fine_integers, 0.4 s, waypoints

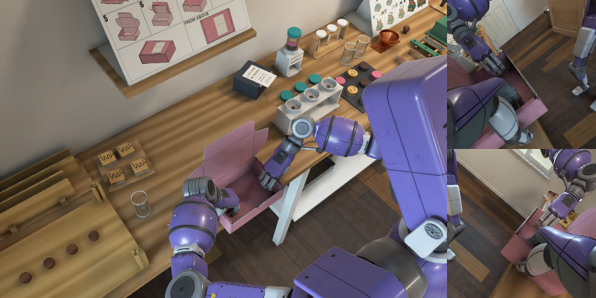R 437 -92 24, 1 4 -100, -14 99 4, 4, tips 15 49 123, 21 68 124, 4 67 124, -12 65 120. L 435 125 34, 1 17 -98, 6 98 17, 45, tips 15 -17 124, 21 -77 126, 4 -77 126, -13 -77 122. Base. Camera 25 455 1121, 46 -36 -81, -60 -80 2
43692,-9182,2378,-2138,31187,583,376,1532,4904,12261,2073,6839,12415,393,6721,12437,-1245,6469,12035,43468,12476,3361,1010,31267,2734,4482,1511,-1724,12405,2135,-7698,12565,441,-7713,12577,-1253,-7686,12159,0,0,0

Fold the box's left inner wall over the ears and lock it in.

43595,-9298,1782,-2121,31216,480,0,1612,6599,11461,2054,5493,12046,417,6317,12332,-1145,5667,11734,43425,12575,2857,1689,31224,1700,4374,1523,-1708,12406,2051,-7527,12464,341,-7613,12577,-1246,-7634,12164,10,-13,0
